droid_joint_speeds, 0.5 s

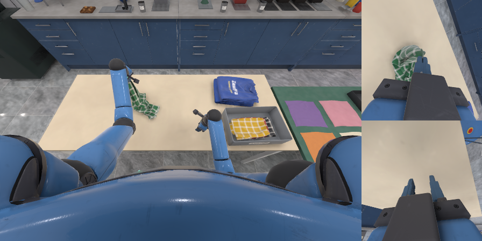R joints -8 -3 111 10 -96 128, 447 -127 102, 17 20 -96, -88 47 -5, 40. L joints 11 37 78 -5 -83 40, 733 362 262, 50 18 -85, 71 -64 28, 2. Torso joints 756. Base. Head 0 62. Camera 95 0 863, 47 0 -88, 0 -100 0

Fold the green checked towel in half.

[-0.05, 0.05, -0.05, -0.03, -0.02, 0.07, 0.57, 0.04, 0.02, -0.08, 0.03, 0.05, -0.01, 1.00, 0.000, 0.000, 0.000, 0.000, 0.00, 0.00]
